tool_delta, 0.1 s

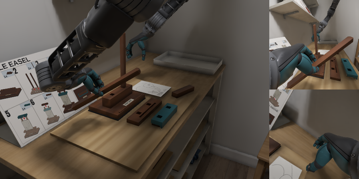R 10 366 1219, 0 100 -1, -88 0 48, 72, tips 15 3 125, 21 91 126, 4 91 125, -12 91 122. L -122 356 766, 53 79 29, 3 32 -95, 13, tips 16 -31 124, 22 -59 125, 4 -59 125, -13 -57 122. Base. Camera 531, 0 42 91, 100 -1 0

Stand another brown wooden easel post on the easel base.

R500500500500500500501t500499500i500500500r500500500 L510467495518516484488t501480493i499512496m501503499r501503499 B500500500
